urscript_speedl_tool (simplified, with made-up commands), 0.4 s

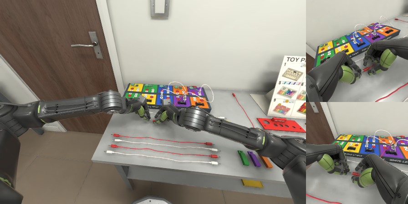R 16 437 360, -63 78 8, 16 3 99, 10, tips 15 30 125, 15 66 126, 6 43 75, -10 40 66, -21 39 60. L -24 434 368, 40 91 -9, -23 0 -97, 0, tips 14 -38 124, 19 -48 125, 6 -44 69, -10 -41 60, -22 -40 55. Base. Head 6 42. Camera 468, 0 67 74, 100 0 0

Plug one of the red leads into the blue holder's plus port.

right: speedl(in_tool([-0.022, 0.016, 0.024, 0.01, 0.00, -0.01]), a=5)
right: rq_move(229)
right: set_thumb([0.000, 0.000, 0.000])
right: set_index([0.000, 0.000, 0.000])
right: set_middle([0.000, 0.000, 0.000])
right: set_ring([0.000, 0.000, 0.000])
right: set_little([0.000, 0.000, 0.000])
left: speedl(in_tool([0.000, -0.018, 0.037, 0.00, 0.00, -0.01]), a=5)
left: rq_move(255)
left: set_thumb([0.000, 0.000, 0.000])
left: set_index([0.000, 0.000, 0.000])
left: set_middle([0.000, 0.000, 0.000])
left: set_ring([0.000, 0.000, 0.000])
left: set_little([0.000, 0.000, 0.000])
set_base([0.000, 0.000, 0.000])
set_head([0.00, 0.00])
